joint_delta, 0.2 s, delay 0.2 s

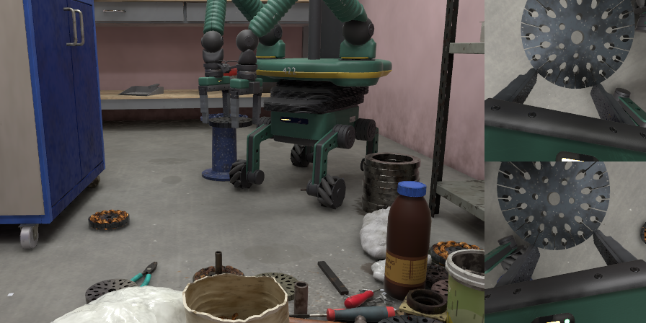R joints 9 44 22 106 -24 33 -58, 484 -122 327, 0 5 -100, 100 -8 0, 91. L joints 0 51 29 95 -31 41 -51, 496 18 327, -1 -4 -100, -100 8 1, 91. Torso joints 129. Base. Camera 1750 995 569, -76 -60 -23, -62 78 0

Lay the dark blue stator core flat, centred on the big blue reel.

R511500520500515492491499 L508498516506511485493499 B380501489
